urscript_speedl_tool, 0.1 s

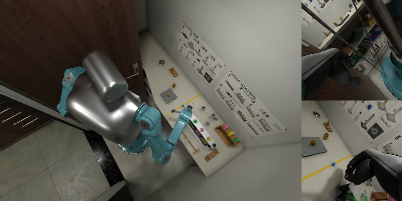R 250 1169 350, 2 100 3, 58 -3 81, 16, tips 15 30 124, 24 60 125, 6 61 125. L -320 1374 501, 3 100 1, -95 4 -32, 45, tips 15 -17 124, 24 -76 125, 7 -77 125. Base. Camera 2169, -2 94 34, 100 2 0

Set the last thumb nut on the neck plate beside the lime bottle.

speedl(in_tool([0.000, 0.000, 0.000, 0.00, 0.00, 0.00]), a=5) # right
rq_move(253) # right
set_thumb([0.000, 0.000, 0.000]) # right
set_index([0.000, 0.000, 0.000]) # right
set_middle([0.000, 0.000, 0.000]) # right
speedl(in_tool([0.000, 0.000, 0.000, 0.00, 0.00, 0.00]), a=5) # left
rq_move(135) # left
set_thumb([0.000, 0.000, 0.000]) # left
set_index([0.000, 0.000, 0.000]) # left
set_middle([0.000, 0.000, 0.000]) # left
set_base([-0.027, 0.002, -0.30])
